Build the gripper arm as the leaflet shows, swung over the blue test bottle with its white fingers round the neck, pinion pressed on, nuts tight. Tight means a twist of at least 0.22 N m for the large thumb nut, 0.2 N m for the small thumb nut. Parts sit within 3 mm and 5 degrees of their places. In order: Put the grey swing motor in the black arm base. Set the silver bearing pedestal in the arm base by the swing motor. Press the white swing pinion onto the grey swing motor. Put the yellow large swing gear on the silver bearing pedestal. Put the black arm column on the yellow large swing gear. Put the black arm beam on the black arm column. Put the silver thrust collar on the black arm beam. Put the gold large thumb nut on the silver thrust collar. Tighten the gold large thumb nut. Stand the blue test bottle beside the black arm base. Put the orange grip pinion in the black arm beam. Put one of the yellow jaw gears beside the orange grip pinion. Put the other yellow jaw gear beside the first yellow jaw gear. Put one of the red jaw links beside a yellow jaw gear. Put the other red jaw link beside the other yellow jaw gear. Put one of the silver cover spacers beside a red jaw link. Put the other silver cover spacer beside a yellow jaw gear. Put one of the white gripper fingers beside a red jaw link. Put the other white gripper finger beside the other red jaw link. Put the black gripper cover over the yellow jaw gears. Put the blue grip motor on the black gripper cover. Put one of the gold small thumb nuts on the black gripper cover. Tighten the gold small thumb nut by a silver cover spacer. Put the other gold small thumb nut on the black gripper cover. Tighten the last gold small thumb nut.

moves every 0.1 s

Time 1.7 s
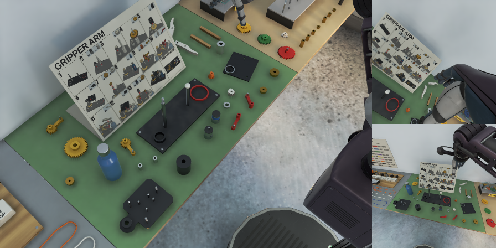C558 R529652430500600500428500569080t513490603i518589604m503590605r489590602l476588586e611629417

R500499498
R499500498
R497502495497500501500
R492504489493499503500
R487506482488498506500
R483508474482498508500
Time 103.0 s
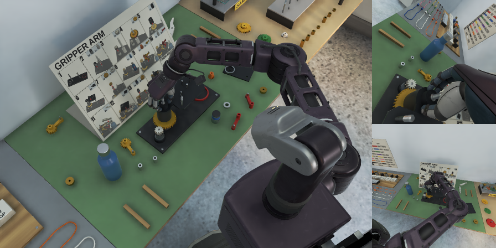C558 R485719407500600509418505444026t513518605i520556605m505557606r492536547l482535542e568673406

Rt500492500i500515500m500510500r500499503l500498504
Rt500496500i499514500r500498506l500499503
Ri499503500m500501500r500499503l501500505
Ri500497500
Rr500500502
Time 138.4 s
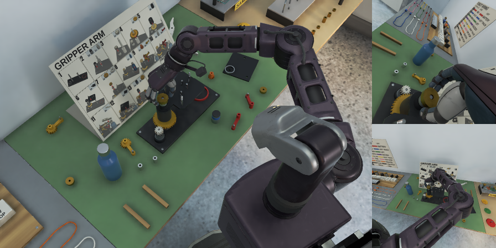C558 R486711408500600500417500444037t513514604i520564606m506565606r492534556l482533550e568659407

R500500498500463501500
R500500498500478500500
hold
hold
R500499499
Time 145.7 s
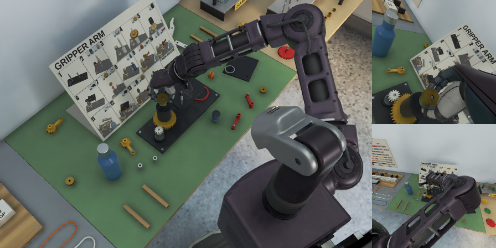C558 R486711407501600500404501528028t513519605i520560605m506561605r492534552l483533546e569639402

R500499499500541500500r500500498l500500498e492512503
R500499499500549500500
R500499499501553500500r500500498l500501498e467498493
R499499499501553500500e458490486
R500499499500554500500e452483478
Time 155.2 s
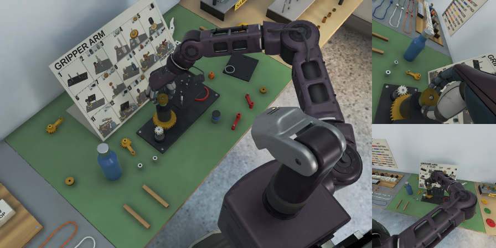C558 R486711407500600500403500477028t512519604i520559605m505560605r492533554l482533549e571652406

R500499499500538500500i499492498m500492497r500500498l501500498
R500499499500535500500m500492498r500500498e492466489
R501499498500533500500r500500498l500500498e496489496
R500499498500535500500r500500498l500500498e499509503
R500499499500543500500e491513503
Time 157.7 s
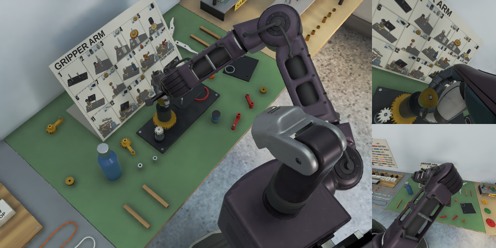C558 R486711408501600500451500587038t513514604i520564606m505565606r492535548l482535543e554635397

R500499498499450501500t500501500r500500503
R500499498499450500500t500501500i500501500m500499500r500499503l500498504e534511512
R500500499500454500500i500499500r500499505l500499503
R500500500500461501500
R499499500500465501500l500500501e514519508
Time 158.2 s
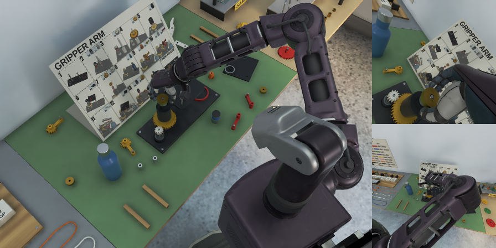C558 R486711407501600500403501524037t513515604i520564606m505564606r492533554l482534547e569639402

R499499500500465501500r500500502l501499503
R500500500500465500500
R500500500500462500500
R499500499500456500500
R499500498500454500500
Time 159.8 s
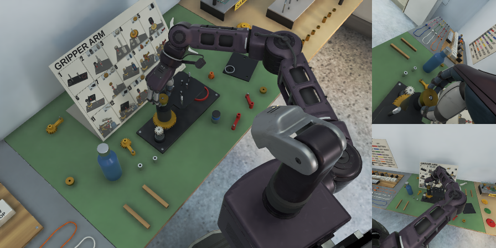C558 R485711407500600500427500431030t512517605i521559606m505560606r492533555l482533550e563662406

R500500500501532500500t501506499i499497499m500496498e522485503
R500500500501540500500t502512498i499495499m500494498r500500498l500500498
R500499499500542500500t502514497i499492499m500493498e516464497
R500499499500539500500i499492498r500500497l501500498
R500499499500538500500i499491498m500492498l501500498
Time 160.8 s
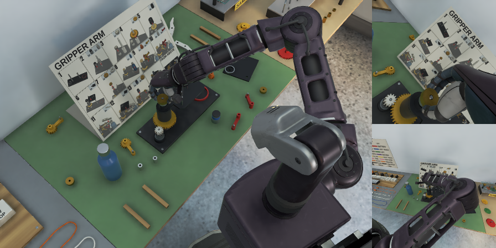C558 R486711408500600499417501556027t512519604i521559606m505560606r492533550l483533545e568642403

R500499499500553500500i498491498r500501498l500501498e466496492
R500499498501554499500e456486484
R500499498501554499500e451483478
R500499498500553499500e449480471
R500499498500547499500t501514497i498492498m500493498r499501499l500501500e454481468
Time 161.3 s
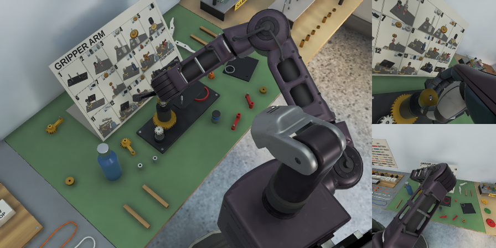C558 R486711408500600499499501600027t513518604i521558606m505559605r492534549l482534543e546636394

R500499498500539499500e464489473
R500498498500522500500
R500499498500508500500
hold
hold
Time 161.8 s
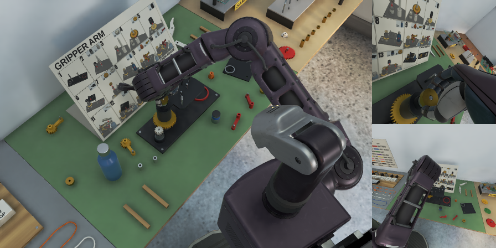C558 R486711408500600500535501594028t512518604i521558606m505559605r491535548l482535543e536633388

R500499498500496500500t502511498i499495499m500495498r500501499l500501499
R500499498500491500500t501504500i500498500m500498500l500501500
R500499498500483500500t500499500i500501500m500501500r500499500l500499500
R500499498500473500500t499497500i500503500m500503500r500499501l500499501
R500499499500462500500t499495500i500504500m500504500e529499516
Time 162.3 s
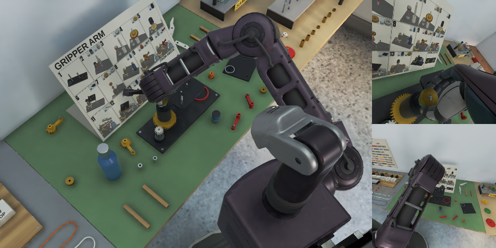C558 R486711408500600500510500599031t513517605i521561606m505561606r491534548l482534543e541632390

R500499499500454500500e541509525
R501500499500451501500t500499500i500503500m500502500r500500501l501500501
R501500500500450501500r500500502l500500502
R500500499500450500500r500499505l500499503
R499499499500450500500i499500500e535514513
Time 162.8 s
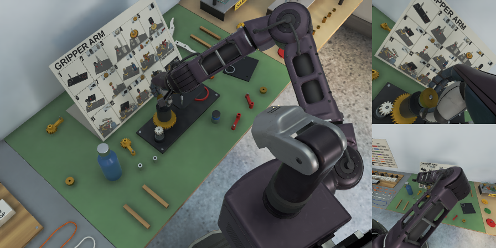C558 R486711407501600500429501570038t513514605i521565606m505564606r492534551l482534546e562636400

R500499499500455501500r500500504
R500500500499460501500i499499499r500500502l500500501
R499500500500464501500r500500502l501500501e514519508
R499499500500465501500l501500501
R500500500500465500500l500500501
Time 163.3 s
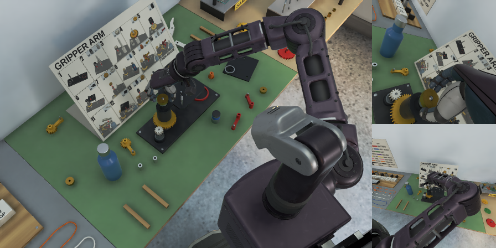C558 R486711407500600500400500504037t513514604i520564605m505564606r492533555l482533548e572646405

R500500500500463500500l500500501
R500500499500457500500l500500501
R500500498500454500500l500500501
R499500498500458501500l500500501e473516497
R499500498500468501500
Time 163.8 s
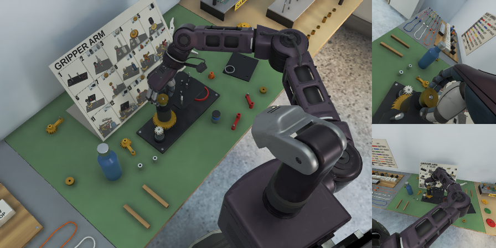C558 R486711408500600499424500435037t513514604i520564605m505564606r492534555l482533549e564662406

R499499498501483500500
hold
hold
hold
R500501499
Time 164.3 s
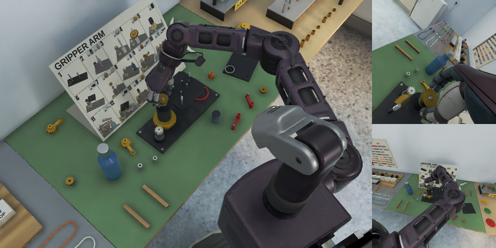C558 R486711407500600500435500424037t513514604i520564605m505564606r492534555l482533549e561663405

R500503499
hold
hold
hold
R500499499500503500500t500505500i500496500m500494499
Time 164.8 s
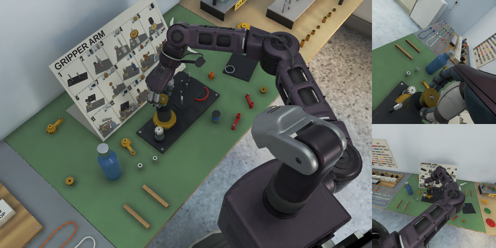C558 R486712407500600500434500425037t513514605i520564605m505564606r492534555l482533549e561663406

R500499499500507500500
R500500499500513500500t500505500i500496501m500494500
R500500499500520500500t500504500i500496500m500500499
R500500499500531500500t501504499i500499500m500498499
R500499499501540500500t502509498i499497499m500495498r500500498l501500499e523476501
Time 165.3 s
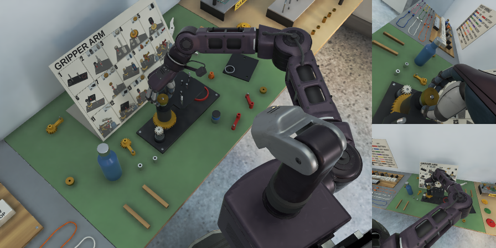C558 R486712408500600500411500455030t512519604i520561606m505561605r492534555l482533549e568661407

R499499499500542500500t502513497i499494498m500492498l501500498e515463497
R499499498500539500500r500500497
R499499498500536500500i499493498l500500498
R500499498500533500500t501513497i499493499r500500498l500500498
R500499498500533500500r500500498e492478492
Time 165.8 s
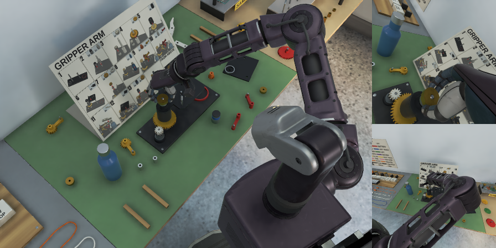C558 R486712407501600500402501521028t512520604i520560605m506560605r492533552l482533546e569640403

R500499498500532500500r500500498l501501498e499503501
R500499499500538500500
R500499500500548500500t503512498m499492498r500500498l500500498
R499499499500553500500
R499499499500554500500e461495488
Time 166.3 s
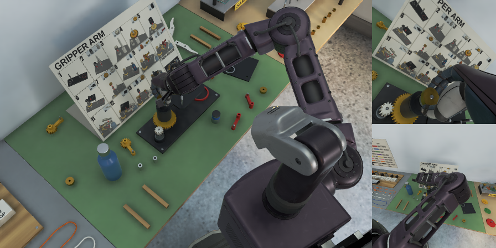C558 R486712407500600499447501585028t513519605i520560605m505560605r492533549l482534544e561641402

R500499499500554500500t502513497r500501499l500501499e455490482
R500499498501554499500e451484474
R500499498501548499500e454484471
R500499498501541500500t500514496m501495498r500501499e463490474
R500499499500527500500
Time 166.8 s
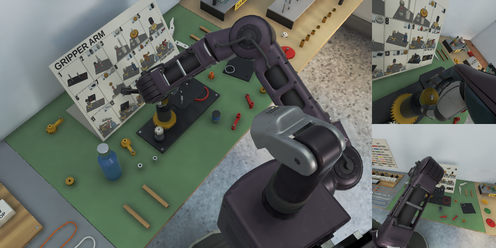C558 R485712407500600500530500595028t513519604i520560605m505560605r492535548l482535543e539634390

R500499499500511500500
hold
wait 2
Rt502513497m500493498r499501499
R501498499
hold
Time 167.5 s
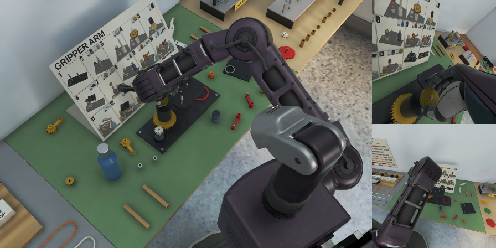C558 R486712407500600500535500594028t513519604i520560605m506560605r491536547l482535543e537635388

hold
R501498499500497500500t501509498i499495499m500496499e501496499
R501498499500492500500t500502500i500499500m500499500e504494500
R501499499500483500500t500499500i500502500m500502500
R500499499500473500500t499497500i500504500m500504500
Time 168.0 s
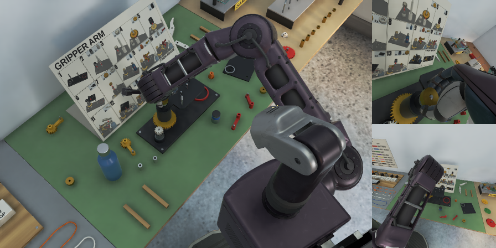C558 R486712408500600500517500599031t514517605i521562605m506561605r491536547l482535543e539633389

R500499499500462500500t499497500e529498515
R500499499500454500500e542511526
R501500499500450501500r500500501l500500501
R501500500500450501500r500500503
R500500499500450500500r500499503l500498504
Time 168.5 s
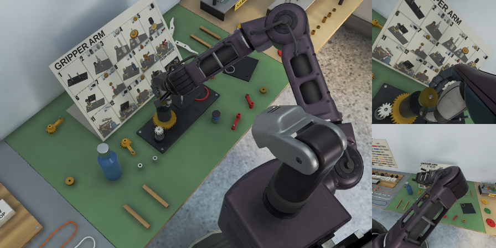C558 R486712408501600500436500577036t513515605i520564605m506564605r491535549l482535544e558636399

R500500498500450500500r500499505l500499503
R500500498499456500500l501498503e526512509
R500499499499462501500r500500503l501499502
R499499500499465501500l501499502
R499499500500465501500r500500502
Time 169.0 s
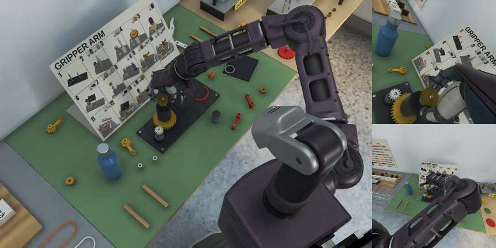C558 R486712408501600500401501512037t513515605i520564605m506564605r491534554l482532548e570641403

R499500499500465501500l500500501
R500500499500463500500
R500500499501457500500l500500501
R499500499500453500500
R499500498500457500500
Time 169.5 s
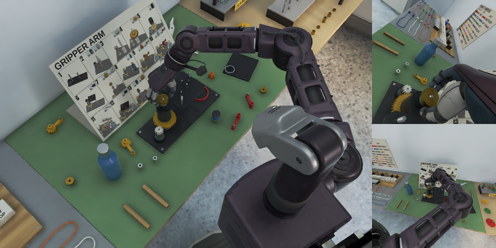C558 R486712408500600500419500441037t513515605i520564605m506564605r491534555l482532550e568660407

R499500498500466501500e474510496
R500500498500482501500r500499501
hold
R500500499501499499500
hold
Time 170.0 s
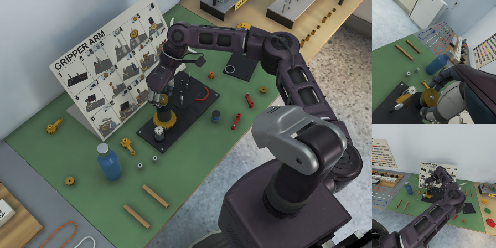C558 R486712407500600500435500424037t513515605i520564605m506564605r491533556l482532550e561663406

hold
hold
R500499499
hold
R499500499
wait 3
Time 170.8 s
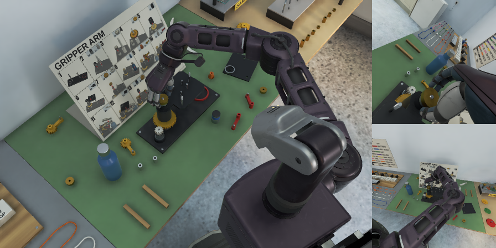C558 R486712408500600500435500424037t513515605i520564605m506564605r491533556l482532550e560663405

R500499498500503500500t500505500i499495500m500495500
R500499499500507500500
R500500499500513500500t500505500i500495500m500495500
R500500499501520500500t500501500i500499500m500499500
R500500499501531500500t500506499i500497499m499497499r500500499
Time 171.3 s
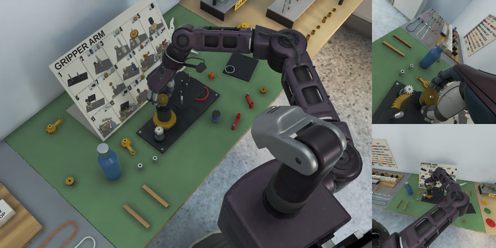C558 R486712408500600501418501443030t512518605i520561606m506561606r491533556l482532550e565662406

R500499499500540500500t501511498i499495499m499494498r500500497l501501498e524477501
R500499499500541501500t502514496i499492498m500493497e515464497
R499499498500538500500t503513497m500493498
R499499498500537500500t503513497i499491498m500493498r500500498l501500498
R500499498500534500500r500500498
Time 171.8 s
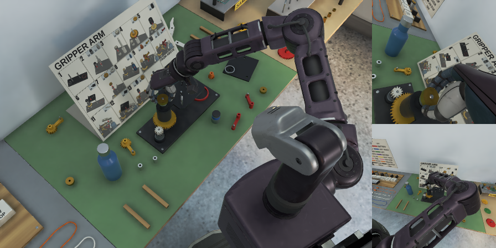C558 R486712408501600500400501510028t512519604i521560605m505560605r491533552l483533547e570644404

R501499498500532500500r500500498l500500498e492478492
R500499498499532500500r500500498l500500498e498502501
R500499499500539500500
R500499499500547500500r500500498l500500498
R499499498501553500500
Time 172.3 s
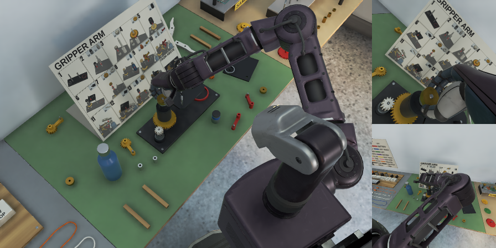C558 R486712408500600499431501573028t513519604i521560605m505560605r492533550l482533544e564640402

R499499498501555500500e461495488
R499499499500554500500i498491498r500501499l500501499
R499499499500554499500e453490477
R500499498500549499500e452482469
R500498498501543499500e459485470
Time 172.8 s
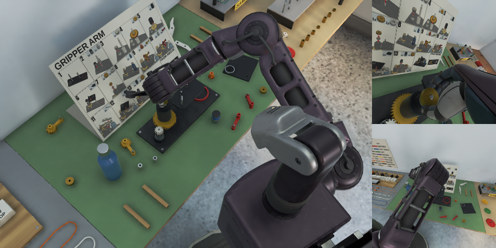C558 R486712408500600500517500598028t513519604i520560605m505559605r492534548l482534543e542635392

R500498498500528499500t503515497i499493499r500501499l500501499
R500499499500512500500
Rt503514497
Rt503511498i499494499m500496499r500501499
Rt503510498i499495499m500497499
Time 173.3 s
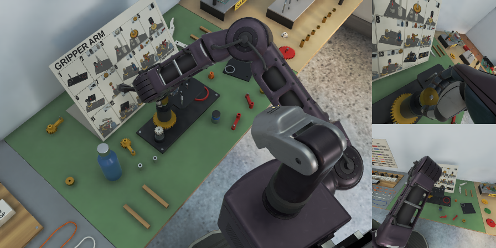C558 R486712408500600500535500594028t513518605i520560606m505559605r492535547l481535542e537634388

R500499499500497499500t501504499i499498499m500499499
R500499499500494499500t500499500i500501500m500501500r500499501
R500499499500486500500t500498500i500502500m500502500e508493501
R500499499500477501500t499496500i500504500m500504500
R500499498500465500500e526497514
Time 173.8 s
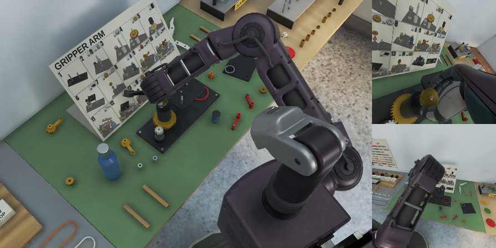C558 R486712408500600500508500600035t513515605i520563605m505562605r492535548l481535542e540632389

R500499499500456500500e539508525
R500500499500452500500r500499503l500500502e545513527
R501500500500450501500t500501500l501498503
R500500499500449501500t500501500r500501504l500499504e540506514
R500500498499449500500r500500504e535510512
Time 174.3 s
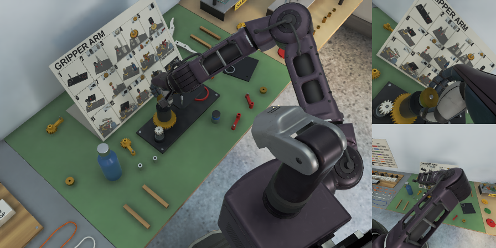C558 R486712408501600500427500568037t513514605i520565605m505564605r492534552l482534546e561636400

R500499498499454500500l500500501
R500499500500460501500r500499503l500500501
R499499500500464501500l500500501e513513506
R499499499500465501500
R500500499500465501500l501499503
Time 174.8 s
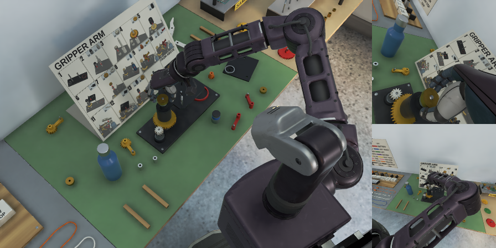C558 R486712407500600500400500504037t513515605i520565605m505564605r492533555l481534547e571643404

R500500500500464500500
R499500499500459500500
R499500499500454500500
R499500498500455500500
R499500498500463501500e474514496
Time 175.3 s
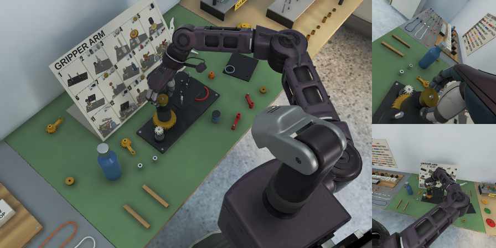C558 R486712408500600499425500434037t513515605i520565605m505564605r492533555l482533550e566662406

R500500498500477501500
R500500498501491500500
hold
hold
R500499499500503500500t500505500i500495500m500496500
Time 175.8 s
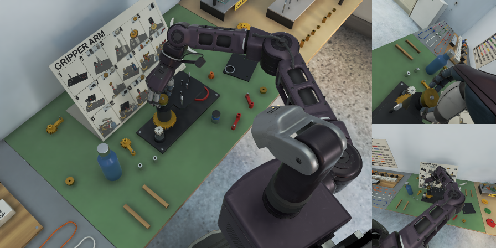C558 R486712407500600500435500424036t513515605i520565605m505564605r492533555l482533550e561663406

R499499499500507500500m500495500
R500500499500513500500t500505500i500495500
R500500499501521500500t500500499i500495500m500501500
R500499500501531499500t501505499i500498499m500499499e523484502
R500499500500539500500t502510498i499496499m500495499r500500498l500500498
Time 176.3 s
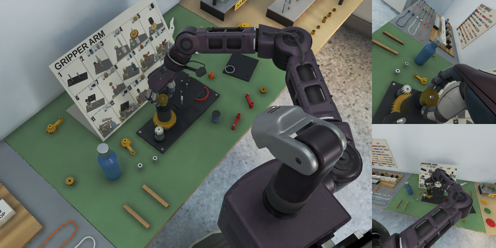C558 R486712408501600500410501455030t512518604i520560605m505561605r492533555l482533550e568660407

R500499499500541500500t502515497i499494498m500493498e515464497
R499499499500539500500t502513497m500493498r500500497l501500498
R499499499500536500500i499492499m500493498l501500498e493453488
R500499498500534501500i499493499r500500498e489460487
R500499498500532500500r500500498l500500498e492479492
